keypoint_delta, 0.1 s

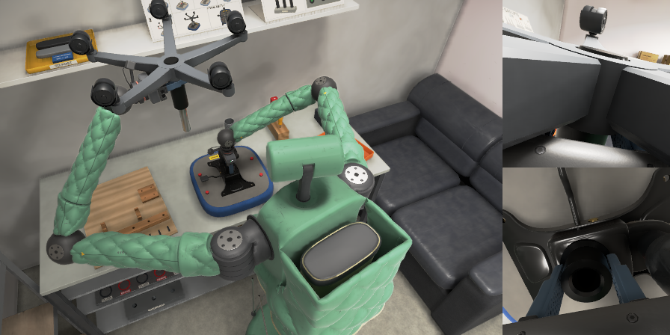R -148 1340 1227, 0 100 1, -38 -1 93, 50. L -238 614 959, 87 -7 49, 50 1 -87, 49. Base. Camera 2251, -2 74 67, 100 3 0

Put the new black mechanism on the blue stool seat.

R502496497495501512502499494 L501497499496501508506501491 B500500500
